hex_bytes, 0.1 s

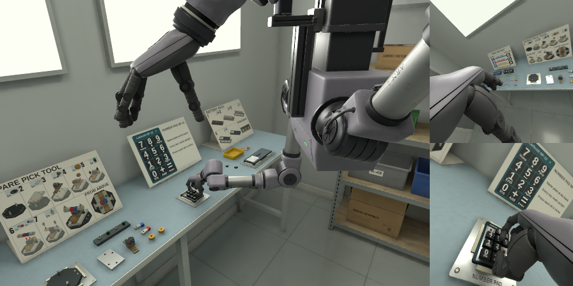R -121 735 1099, -11 99 7, -66 -12 74, 10, tips 15 29 109, 22 65 110, 5 43 74, -11 40 66, -27 38 60. L -90 128 429, 0 100 0, 100 0 -4, 96, tips 15 12 123, 26 -105 124, 5 -106 125, -16 -106 122, -40 -102 103. Base. Camera 759, -1 39 92, 100 3 0

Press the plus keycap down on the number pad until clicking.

7F380D7C980D806818E1C800800800800800800800800800800800800800800800800800800800800800000800800800800800800800800800800800800800800800800800800
